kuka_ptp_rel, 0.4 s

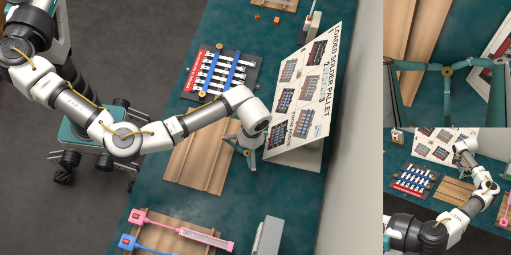R joints 81 31 -80 70 77 -88 51, 730 -242 -19, 0 0 -100, 97 -23 0, 20, tips 0 -16 167, 14 8 167, -15 9 167. Torso joints 283. Base. Camera 674 -793 1253, -10 45 -89, 99 15 -4

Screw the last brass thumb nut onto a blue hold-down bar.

PTP_REL {A1 -0.01, A2 0.09, A3 0.01, A4 0.16, A5 0.00, A6 -0.02, A7 0.06}
GRIP(5.3)
